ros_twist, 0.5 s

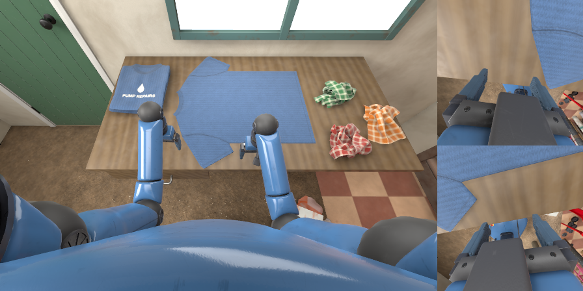R 444 -130 878, 0 0 -100, 2 -100 0, 94. L 471 239 886, 0 0 -100, -2 -100 0, 94. Base. Camera 95 4 1605, 47 2 -88, 4 -100 0

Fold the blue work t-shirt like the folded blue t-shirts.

right_twist: {linear: {x: 0.035, y: -0.070, z: -0.003}, angular: {x: 0.00, y: 0.00, z: 0.38}}
right_gripper: {position: 0.085}
left_twist: {linear: {x: -0.008, y: -0.038, z: -0.005}, angular: {x: 0.00, y: 0.00, z: -0.41}}
left_gripper: {position: 0.085}
cmd_vel: {linear: {x: 0.000, y: 0.000}, angular: {z: 0.000}}
